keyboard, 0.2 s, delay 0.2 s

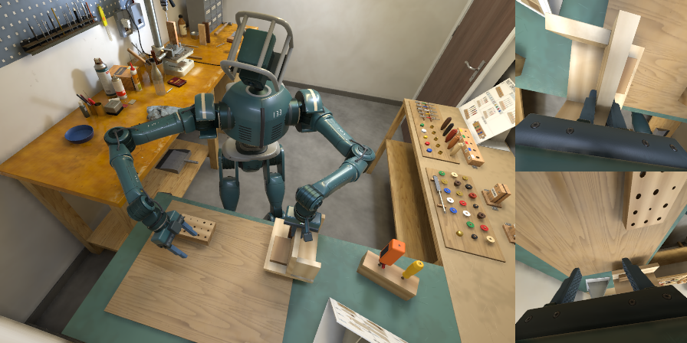R -197 823 400, 58 80 -14, 23 0 97, 74. L 180 790 433, 0 100 -1, -97 0 25, 18. Base. Camera 978, 4 74 67, 100 -5 0

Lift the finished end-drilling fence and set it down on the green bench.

L> d43 f10 s8 x18
